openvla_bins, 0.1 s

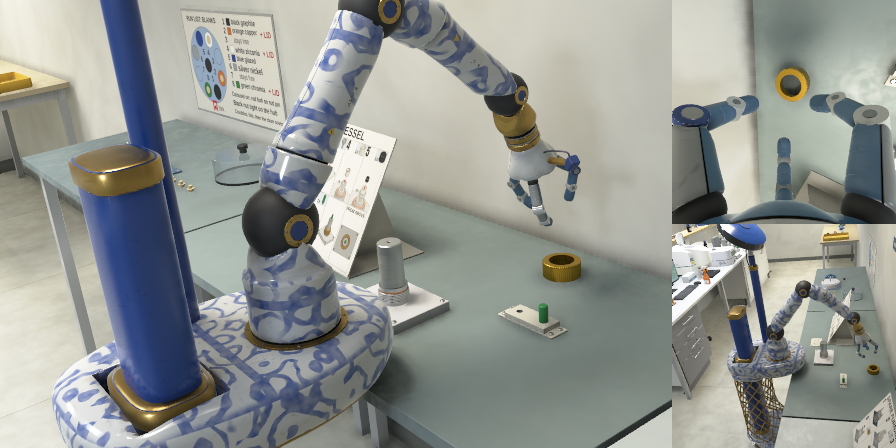R 395 -32 1544, 42 75 51, -88 47 4, 64, tips 0 -39 142, 35 20 142, -35 20 142. Base. Camera 715, -12 -93 -35

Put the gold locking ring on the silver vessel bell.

134 140 136 123 126 135 152 128 127 128 128 128 128 127 128 129 128 128 128
